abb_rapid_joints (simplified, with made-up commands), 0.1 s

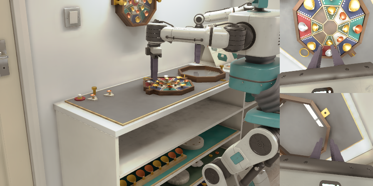R joints 102 35 -112 71 105 -79 -16, 569 -263 74, 0 0 -100, 75 -66 0, 27. L joints 93 32 -96 82 93 -86 -74, 533 173 67, 0 0 -100, -84 55 0, 32. Torso joints 260. Base. Camera -614 1419 550, 67 -67 -32, -71 -71 -1
T_ROB_R: MoveAbsJ [102.4,35.5,-112.3,71.2,104.7,-79.2,-16.1], v10, fine, tool0;
T_ROB_R: g_MoveTo 27.4;
T_ROB_L: MoveAbsJ [92.8,32.0,-95.9,81.8,93.0,-85.7,-73.7], v10, fine, tool0;
T_ROB_L: g_MoveTo 32.4;
Set_torso [260.0];
Set_base [0.0,0.0,0.0];

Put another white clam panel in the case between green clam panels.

T_ROB_R: MoveAbsJ [102.6,35.5,-112.3,71.3,104.7,-79.4,-16.1], v10, fine, tool0;
T_ROB_L: MoveAbsJ [93.3,38.3,-96.9,77.7,93.6,-85.7,-74.7], v500, fine, tool0;
Set_torso [257.7];
